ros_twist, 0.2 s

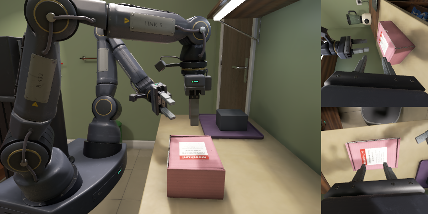R 465 -38 172, 3 1 -100, -20 98 0, 52. L 375 82 160, 66 -72 -21, -3 26 -96, 45. Base. Camera 532 -602 341, -27 93 -24, 96 27 -1

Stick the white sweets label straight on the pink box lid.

right_twist: {linear: {x: 0.006, y: -0.031, z: 0.054}, angular: {x: 0.00, y: 0.00, z: 0.00}}
right_gripper: {position: 0.056}
left_twist: {linear: {x: 0.000, y: 0.000, z: 0.000}, angular: {x: 0.00, y: 0.00, z: 0.00}}
left_gripper: {position: 0.045}
cmd_vel: {linear: {x: 0.000, y: 0.000}, angular: {z: 0.00}}
